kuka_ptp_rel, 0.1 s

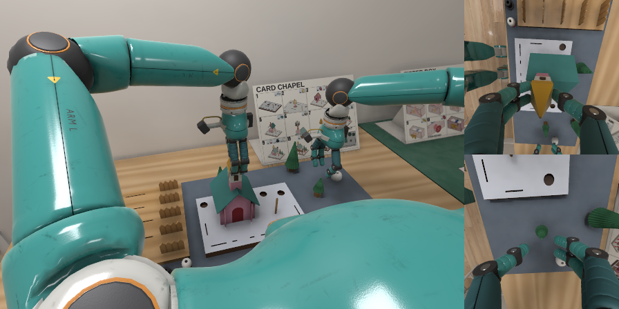R joints 92 70 -83 105 96 -79 54, 458 -241 946, 0 0 -100, 100 -1 0, 38, tips 0 -28 145, 12 27 147, -12 27 147. L joints 119 45 -93 98 -66 78 72, 428 39 1038, -2 1 -100, 100 0 -2, 28, tips 0 23 145, 12 -23 147, -12 -23 147. Torso joints 478. Base. Camera -69 156 1429, 80 -18 -58, -24 -97 -3

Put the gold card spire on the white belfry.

R: PTP_REL {A1 -0.41, A2 -0.19, A3 -0.12, A4 -0.05, A5 -0.40, A6 0.37, A7 0.07}
R: GRIP(41.9)
L: GRIP(27.2)
L: SET_thumb({thumb_x 0.0, thumb_y 5.1, thumb_z 1.0})
L: SET_index({index_x 0.0, index_y -4.0, index_z 1.0})
L: SET_middle({middle_x 0.0, middle_y -4.0, middle_z 1.0})
